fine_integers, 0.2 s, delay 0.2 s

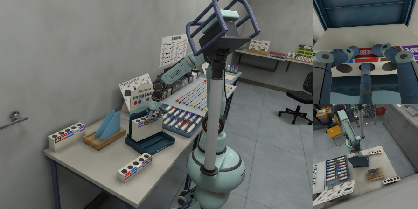R 351 46 171, 15 -4 -99, 74 67 9, 21, tips 0 -22 147, 20 9 147, -10 6 149. Base. Camera -245 1163 853, 41 -81 -41, -86 -49 11
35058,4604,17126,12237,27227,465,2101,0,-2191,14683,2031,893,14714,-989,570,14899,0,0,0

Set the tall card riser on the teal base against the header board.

35318,4493,16990,12238,27200,445,620,0,-2087,14718,1706,1100,14669,-17,35,14371,0,-3,-3
